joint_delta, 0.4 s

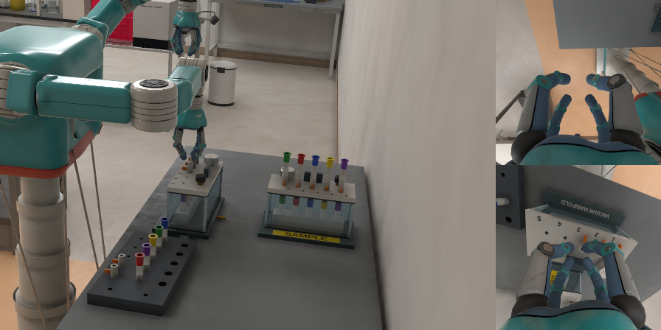R joints 88 31 -70 101 -89 92 -148, 399 -34 999, 0 0 -100, 56 83 0, 21, tips 0 -17 123, 17 0 122, 0 17 123, -17 0 123. L joints 78 106 -50 115 -63 105 -18, 321 440 1169, -1 0 -100, 62 -78 0, 36, tips 0 25 123, 25 0 123, 0 -25 123, -25 0 123. Torso joints 460. Base. Camera 564 -1541 1555, -1 93 -36, 100 4 8

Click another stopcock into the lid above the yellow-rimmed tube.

R453643518652512501558501t500500500i501500500m500500500r500500500 L500501500500500499499499t500500500i500500500m500500500r500500500 B500500500
